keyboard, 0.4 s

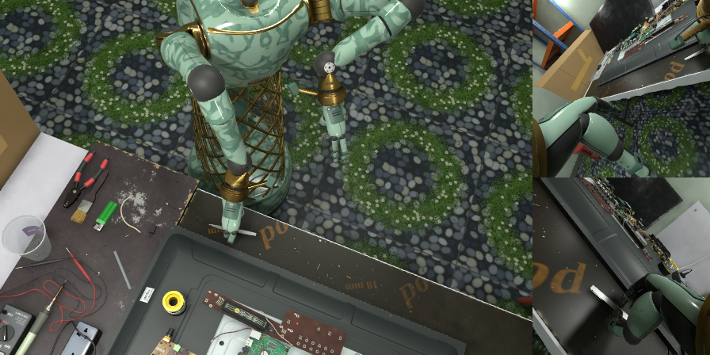R -21 1239 456, 0 100 0, -25 0 -97, 0, tips 15 29 90, 16 45 91, 5 38 54. L 201 1122 643, 0 100 0, -39 0 92, 81, tips 13 10 103, 18 -89 104, 3 -89 105. Camera 1244, 4 90 44, 100 -5 0

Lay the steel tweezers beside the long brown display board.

R> r25
